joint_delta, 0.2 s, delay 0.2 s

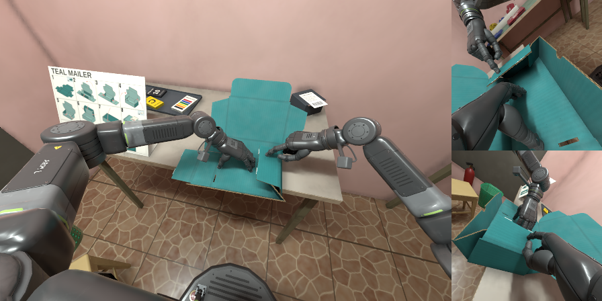R joints 55 35 -48 92 86 -69 -39, 500 -90 880, 3 15 -99, 21 96 16, 0, tips 33 78 95, 30 116 119, 6 40 64, -10 38 58, -22 38 55. L joints 75 40 -88 93 96 -48 -38, 474 84 816, 2 0 -100, -15 99 0, 96, tips 15 12 123, 21 -106 124, 4 -107 125, -12 -107 121, -28 -103 103. Torso joints 269. Base. Head 14 46. Camera 96 18 1356, 63 17 -76, 24 -97 -1

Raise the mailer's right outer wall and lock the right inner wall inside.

R492512504491507497478500t500500501i498493503m500500500r500499501l500500500 L504488480486482478516493t500500500i500500500m500526503r500500500l500499499 B500500500 E500499
